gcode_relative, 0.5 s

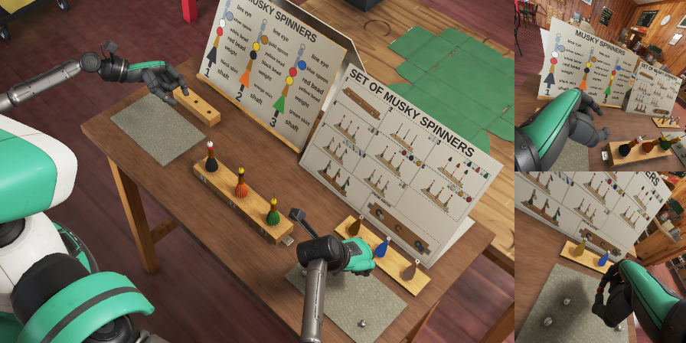R 540 -311 62, 1 0 -100, 97 -24 1, 2, tips 18 34 106, 18 58 108, 6 45 65, -10 41 58, -22 41 53. L 541 257 178, 12 -86 -50, -99 -13 0, 14, tips 15 -27 124, 15 -68 126, 6 -43 74, -10 -40 66, -21 -39 60. Base. Camera -10 -590 1181, 42 43 -80, 72 -69 1

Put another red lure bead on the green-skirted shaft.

T1 G91 G1 X-8.0 Y91.2 Z72.8 A0.1 B-0.1 C7.2 S0.4
T1 M100 (index) 0.9 -0.3 -0.3
T1 M100 (middle) 0.0 0.3 -1.2
T1 M100 (ring) -0.9 1.2 -1.1
T2 G91 G1 X0.0 Y0.0 Z0.0 A0.0 B0.0 C0.0 S14.0
